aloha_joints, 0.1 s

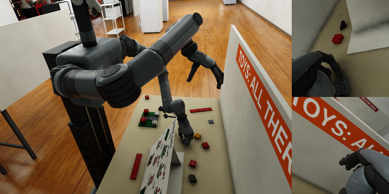R joints 94 42 -63 95 -114 91 -109, 537 50 1238, 0 0 -100, 100 0 0, 96, tips 17 -13 122, 29 106 123, 6 107 125, -18 107 121. L joints 29 57 -82 99 13 -19 46, 451 137 765, -1 -1 -100, -71 71 0, 22, tips 18 -20 108, 26 -73 109, 6 -44 74, -13 -40 66. Torso joints 766. Base. Camera 590 -631 1606, -36 76 -55, 92 37 -9
[0.498, 0.988, -1.431, 1.727, 0.221, -0.340, 0.794, 0.23, 0.018, -0.020, 0.108, 0.026, -0.073, 0.109, 0.006, -0.044, 0.074, -0.013, -0.040, 0.066, 1.641, 0.731, -1.093, 1.656, -1.981, 1.582, -1.910, 1.00, 0.017, -0.013, 0.122, 0.029, 0.106, 0.123, 0.006, 0.107, 0.125, -0.018, 0.107, 0.121, 0.766, 0.000, 0.000, 0.000]

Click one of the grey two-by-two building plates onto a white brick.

[0.487, 0.971, -1.425, 1.702, 0.212, -0.331, 0.791, 0.20, 0.018, -0.023, 0.107, 0.026, -0.069, 0.108, 0.006, -0.044, 0.072, -0.013, -0.040, 0.064, 1.641, 0.731, -1.092, 1.656, -1.981, 1.581, -1.910, 1.00, 0.017, -0.013, 0.122, 0.029, 0.106, 0.124, 0.006, 0.107, 0.125, -0.018, 0.107, 0.121, 0.766, 0.000, 0.000, 0.000]
